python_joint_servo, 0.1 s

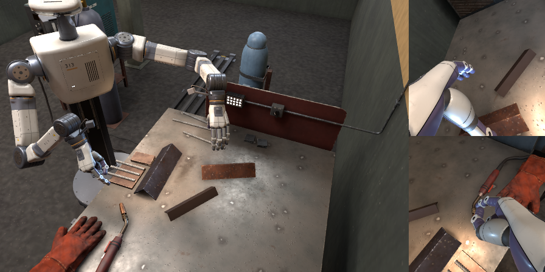R joints 29 19 -26 122 23 -102 90, 530 -88 200, 12 61 -78, 78 -54 -30, 0, tips 33 78 94, 29 110 121, 5 41 64, -10 38 59, -22 37 55. L joints 69 54 -56 82 81 -67 -2, 651 319 250, -3 -8 -100, -91 42 0, 96, tips 15 18 119, 21 -112 120, 4 -113 121, -12 -113 118, -28 -111 97. Torso joints 636. Base. Camera 1371 -238 1091, -60 43 -68, 57 82 2
right.servo_j([0.508, 0.327, -0.457, 2.126, 0.394, -1.775, 1.567])
right.gripper.move(0.000)
right.move_thumb(0.033, 0.078, 0.094)
right.move_index(0.029, 0.110, 0.121)
right.move_middle(0.005, 0.041, 0.064)
right.move_ring(-0.010, 0.038, 0.059)
right.move_little(-0.022, 0.037, 0.055)
left.servo_j([1.205, 0.947, -0.986, 1.428, 1.418, -1.168, -0.026])
left.gripper.move(0.096)
left.move_thumb(0.015, 0.018, 0.119)
left.move_index(0.021, -0.112, 0.120)
left.move_middle(0.004, -0.113, 0.121)
left.move_ring(-0.012, -0.113, 0.118)
left.move_little(-0.028, -0.111, 0.097)
torso.move(0.636)
base.move(0.000, 0.000, 0.000)

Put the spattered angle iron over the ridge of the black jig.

right.servo_j([0.508, 0.219, -0.501, 2.072, 0.357, -1.728, 1.705])
right.move_ring(-0.010, 0.037, 0.059)
right.move_little(-0.022, 0.037, 0.056)
left.servo_j([1.159, 0.948, -0.976, 1.357, 1.466, -1.123, -0.130])
left.move_thumb(0.015, 0.019, 0.119)
left.move_ring(-0.013, -0.113, 0.118)
left.move_little(-0.029, -0.111, 0.098)
